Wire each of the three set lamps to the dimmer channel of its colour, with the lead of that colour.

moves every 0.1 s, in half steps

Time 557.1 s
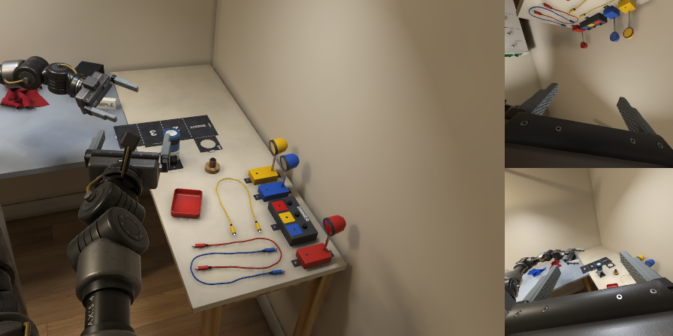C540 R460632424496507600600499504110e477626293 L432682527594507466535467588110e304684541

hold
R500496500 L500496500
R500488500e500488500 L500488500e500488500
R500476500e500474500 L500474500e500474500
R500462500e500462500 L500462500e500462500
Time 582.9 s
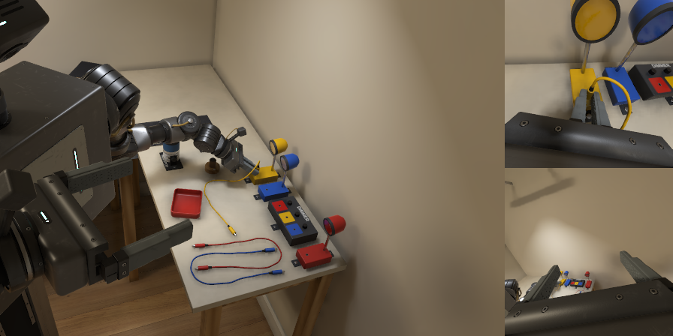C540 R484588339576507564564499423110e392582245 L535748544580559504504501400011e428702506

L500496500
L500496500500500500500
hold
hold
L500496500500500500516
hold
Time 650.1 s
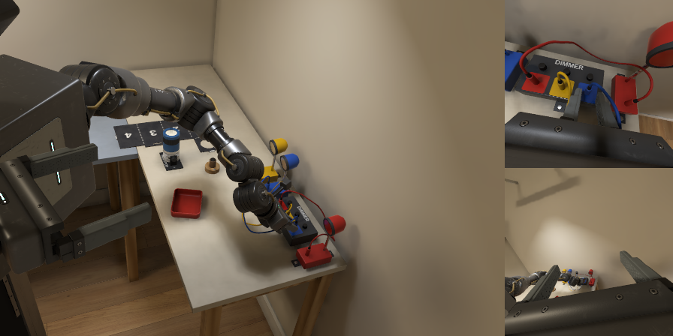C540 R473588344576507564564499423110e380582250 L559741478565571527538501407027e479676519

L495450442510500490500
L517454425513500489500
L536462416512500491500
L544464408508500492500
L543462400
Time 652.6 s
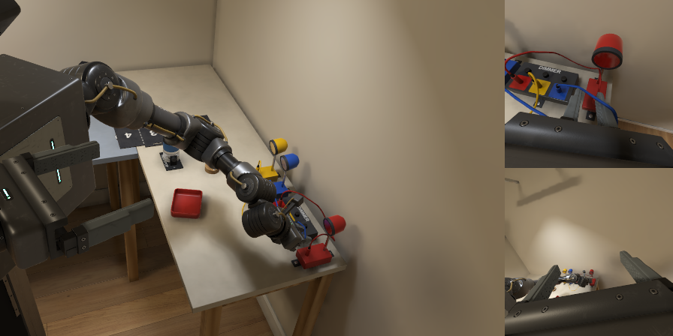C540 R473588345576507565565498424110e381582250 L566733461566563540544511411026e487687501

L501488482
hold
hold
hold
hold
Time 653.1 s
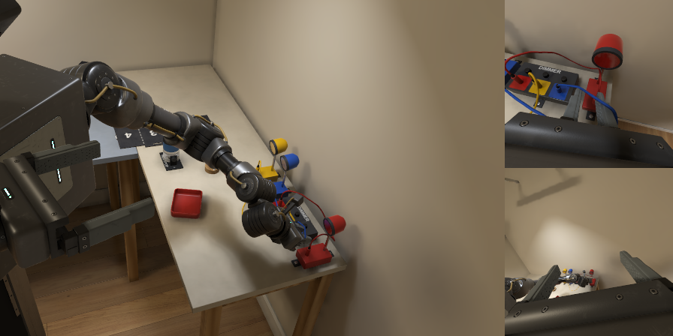C540 R473588346576507565565498424110e381582250 L565733461566564540544510411026e487688501

L501488482
R498500492
hold
hold
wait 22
L497486486
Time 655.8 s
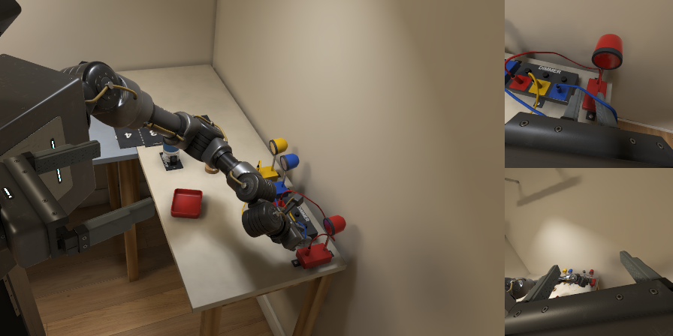C540 R473588346576507565565498424110e381582250 L566733461566564540544510411026e487688501

L492484492
L482482501
L473478513
L469476521
L467478527
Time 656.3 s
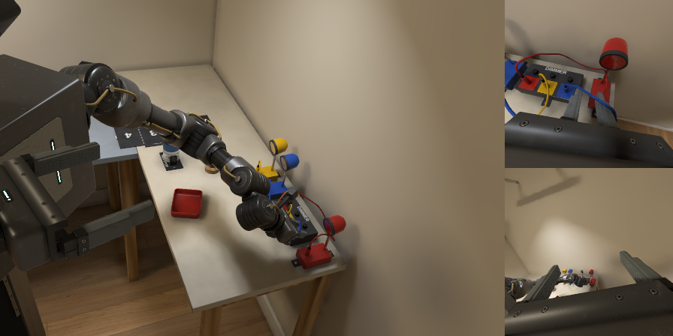C540 R473588345576507565565499424110e381582250 L561730465567564539543510410026e482689505

L463478530
R498500500 L459474530
L453470526
L449468522e441528511
L449466520e442532507
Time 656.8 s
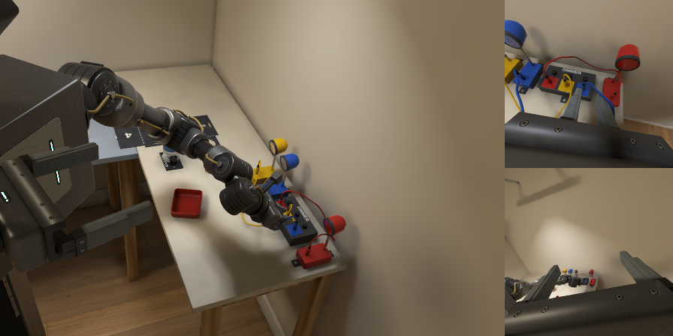C540 R473588345576507565565499424110e381582250 L550724471568563538542510410027e469693511

L451464516e446528506
L452464508
L452462500
L454460492
R500500498 L457460484
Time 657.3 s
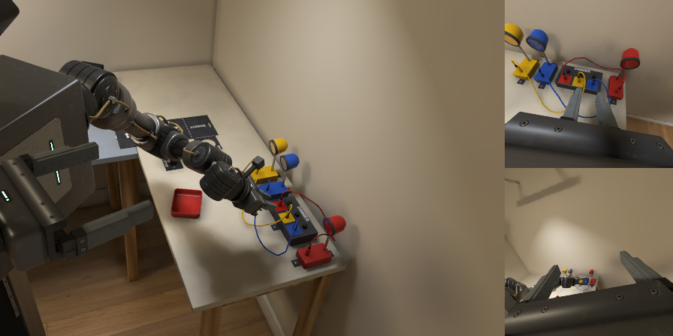C540 R473588345576507565565499424110e381582250 L538714472568563538542510410027e457699511

L457460482
L459462482
L468472489
L482484493
L492492498
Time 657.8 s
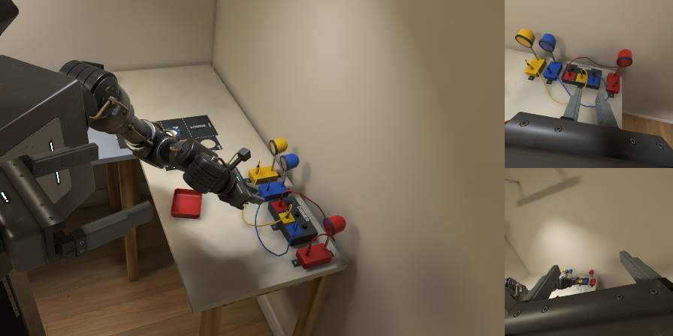C540 R473588345576507565565499424110e381582250 L529707469568563538542510410027e455703507

R500498500
L500500500
hold
hold
hold
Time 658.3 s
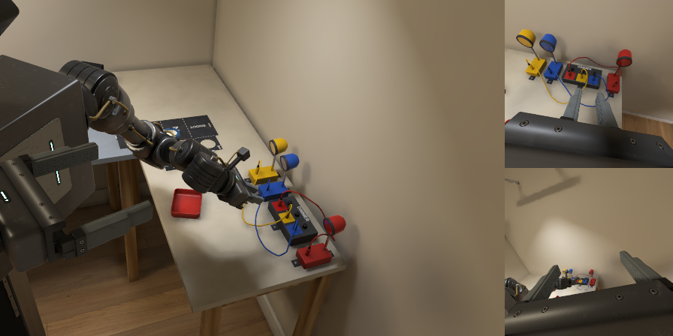C540 R473588345576507565565499424110e381582250 L529706468568563539542510410027e455703507

hold
hold
L508508502498500500500
L516522505496502502497
L534544510492502504500
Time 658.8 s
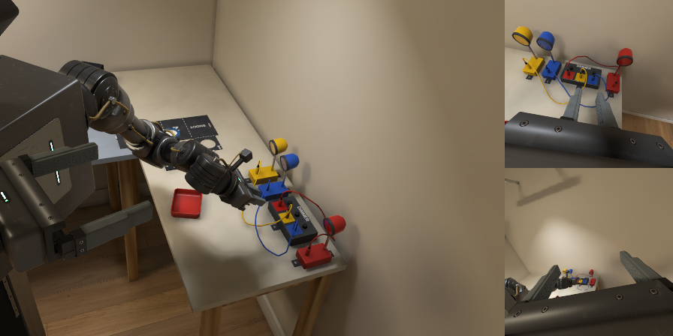C540 R473588345576507565565499424110e381582250 L531709469567564537542509409027e455703507

L547564514488504505500
L557576517486506505500
L559576517486506505500
L557572519490504504500
L555566519494502502500
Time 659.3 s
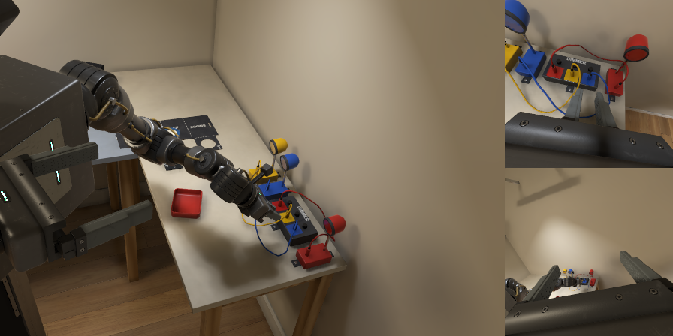C540 R473588345576507565565499424110e381582250 L545728474565570528539501408024e453702509

L555560521
L553556520498502500500
L545548518
L535540514
L528530511
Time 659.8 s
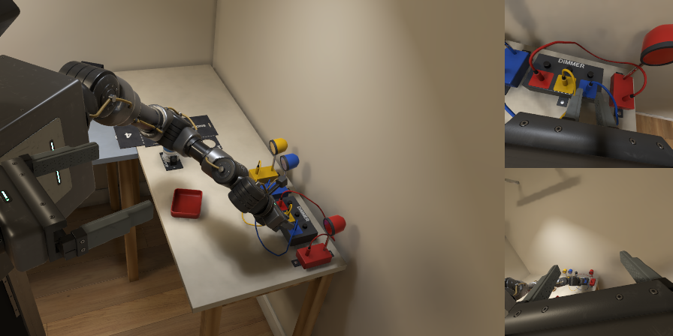C540 R473588345576507565565499424110e381582250 L557740478565571527538500408024e464692515

L524526509
L522522509
L520518509
L512514507
L506508504
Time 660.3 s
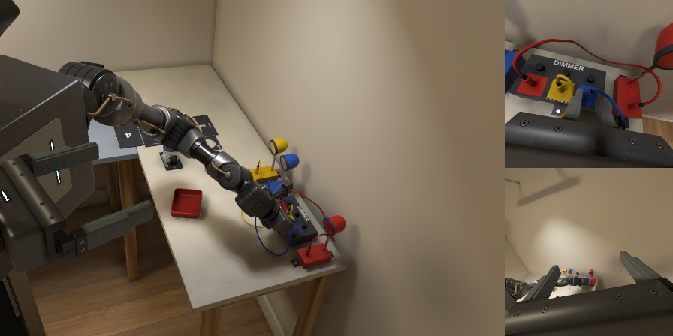C540 R473588345576507565565499424110e381582250 L561745480565571527538500407024e467691514

hold
L500500500
L500500500500500500477
hold
L500500500
hold
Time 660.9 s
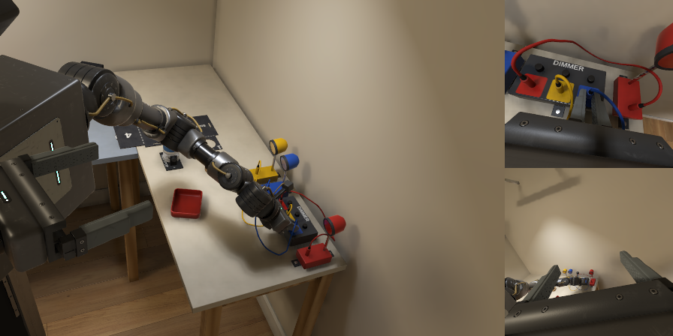C540 R473588345576507565565499424110e381582250 L562745480565571527538500407011e467691514

hold
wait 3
L500506500
L500512500
L500518500
L500524500
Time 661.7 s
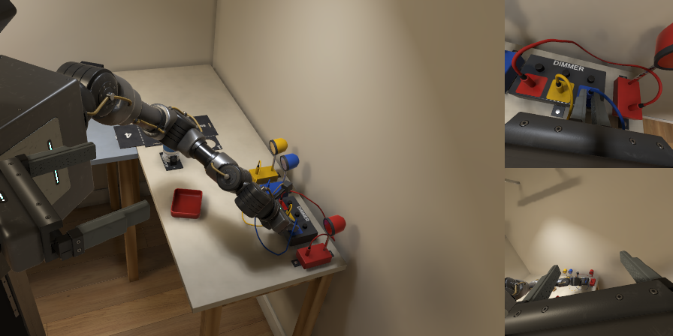C540 R472588344576507565565498424110e381582250 L562745480567570527538500408011e468691515

hold
L500522500
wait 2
L500516500
L500510500
L500504500
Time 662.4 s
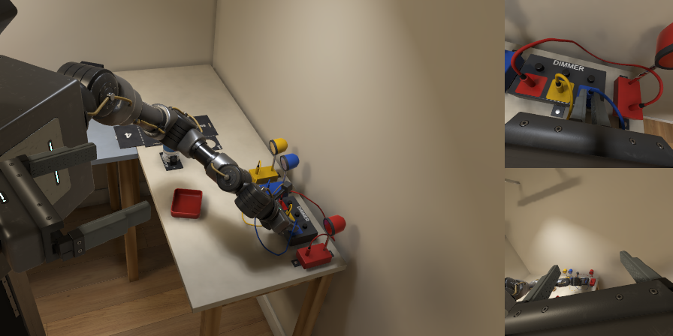C540 R473588344576507565565499424110e381582250 L562746480566570527538500408011e468691515

L500498500
L500496500
hold
hold
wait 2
L498494500
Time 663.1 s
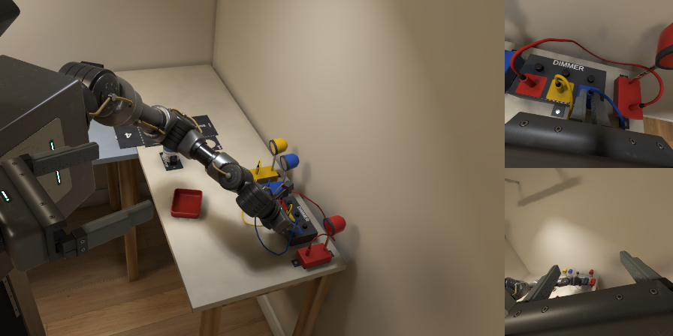C540 R473588345576507565565499424110e381582250 L562746480565571527538500407011e467692514

L498492500
hold
hold
hold
L498492500500500498512
hold
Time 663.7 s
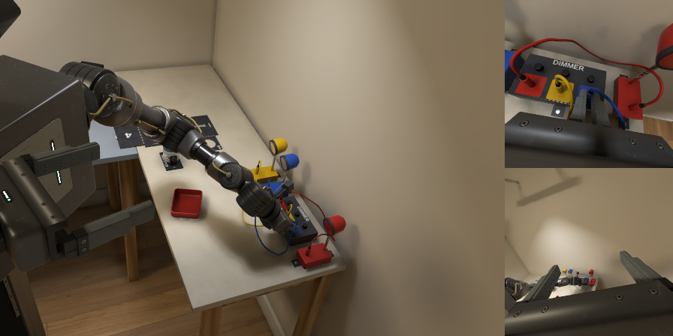C540 R473588345576507565565499424110e381582250 L562746480565571526538500407011e467692514

hold
hold
hold
hold
hold
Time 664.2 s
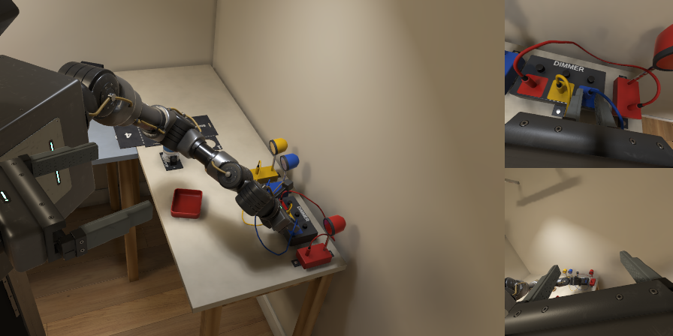C540 R473588345576507565565499424110e381582250 L562745480566571527538500407023e467692514

Le489516487
R498500500 Le477532477
L498502498e473538473
L498498498e481526479
L494494498e488512491
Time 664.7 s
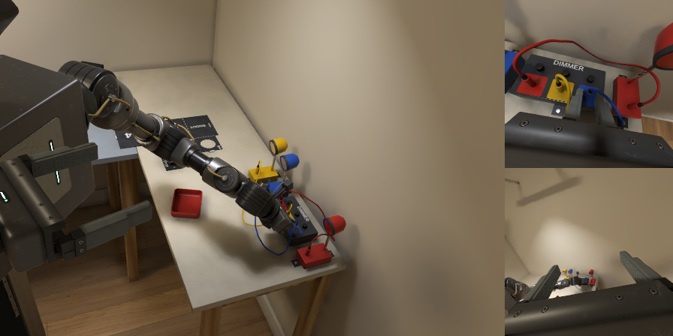C540 R473588345576507565565499424110e381582250 L561745480565571526538500407023e462698510

L484482495
L470468489
L457456486
L451448484
L445444485
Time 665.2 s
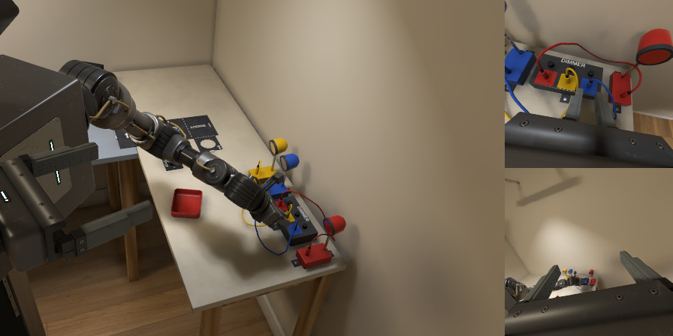C540 R473588345576507565565499424110e381582250 L552735477566571526538500407023e457699512

L439438487
L434440501
L433450525
L438462545
L445474558
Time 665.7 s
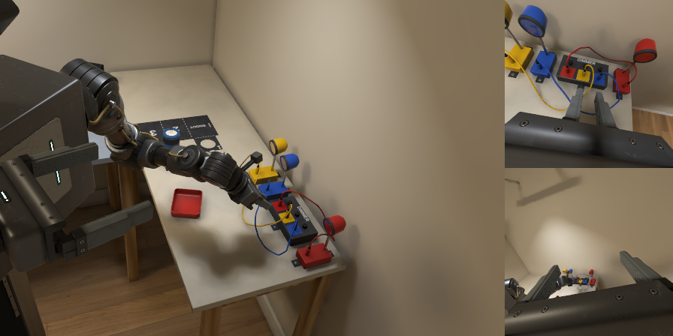C540 R473588345576507565565499424110e381582250 L536722481566571526537499407023e439707507

L455480564
L465488564
L477496559
L485504557
L487508557504498500500
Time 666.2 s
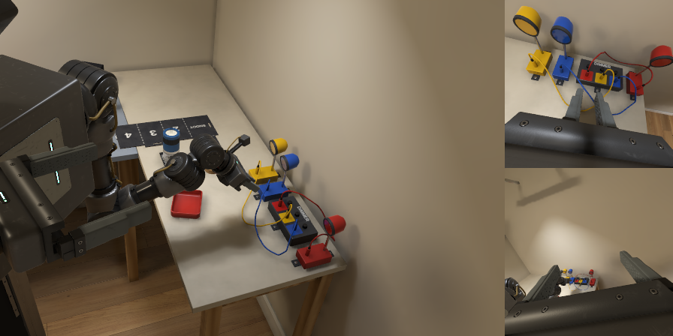C540 R473588344576507565565499424110e381582250 L529720495566571525537499407023e431723460

L485514557
L487518563
L489526562
L493530564
L499536564500498502500
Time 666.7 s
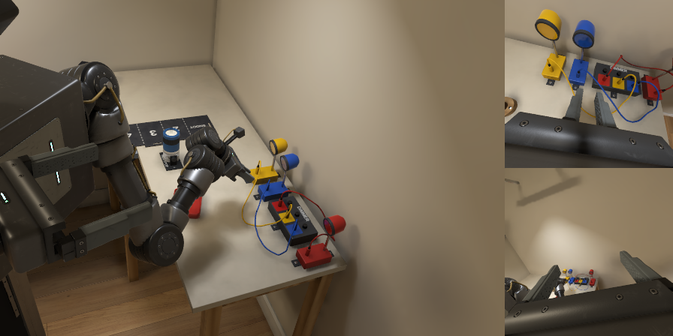C540 R473588344576507565565499424110e381582250 L526725510566570527537500407023e468711426

L511544565
L525554557
L542560540
L553560524
L549552514
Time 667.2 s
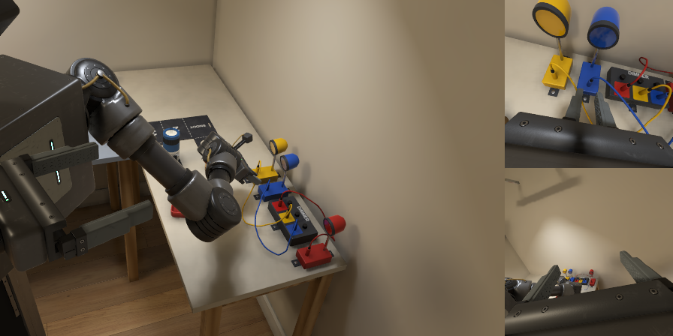C540 R473588345576507565565499424110e381582250 L534738521566571527538500407023e500688430

L539540514
L532532511
L528526511
L524524509
L520518509
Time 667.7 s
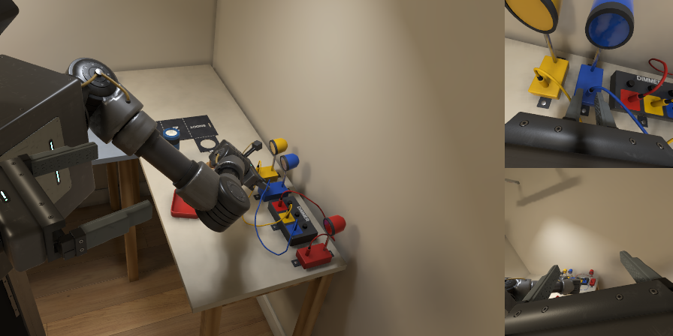C540 R473588345576507565565499424110e381582250 L542746524565571527538500407023e505684435

L512512505
L504506502
hold
hold
L500500500500500500477
hold
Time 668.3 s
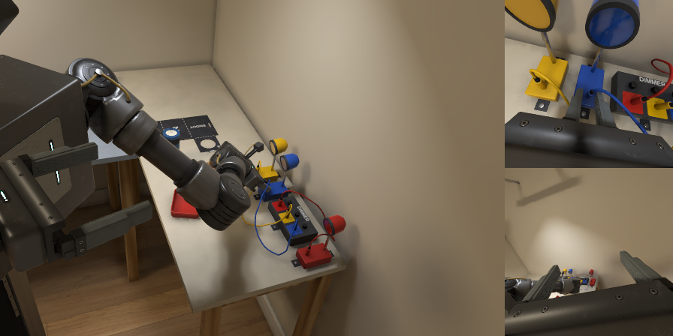C540 R473588345576507565565499424110e381582250 L543747524565571527538500408023e505683436

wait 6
L500502500
hold
hold
hold
L500508502
